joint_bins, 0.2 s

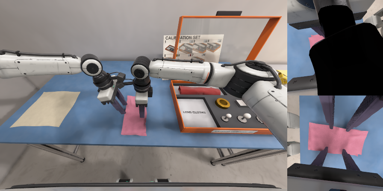R joints 85 11 -91 90 85 -88 -11, 438 7 35, 0 0 -100, 100 -2 0, 61. L joints 103 40 -111 106 104 -61 -31, 442 105 52, -1 -27 -96, -100 2 0, 45. Torso joints 344. Base. Head 0 48. Camera 149 0 472, 67 0 -74, 0 -100 0

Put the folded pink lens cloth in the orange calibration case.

125 127 126 126 126 130 127 121 128 128 128 128 128 128 128 89 128 128 128 128 128 128
